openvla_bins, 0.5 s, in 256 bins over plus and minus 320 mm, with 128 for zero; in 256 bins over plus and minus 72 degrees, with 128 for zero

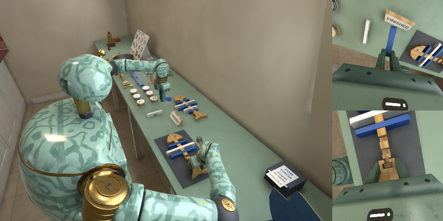R 143 270 979, -18 48 86, 91 -25 34, 42. L -23 -75 1217, 2 82 58, 54 48 -69, 13. Base. Camera 829, -3 -82 -57

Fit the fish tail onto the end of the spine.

128 133 132 128 128 128 66 128 128 128 128 128 128 1 128 128 128
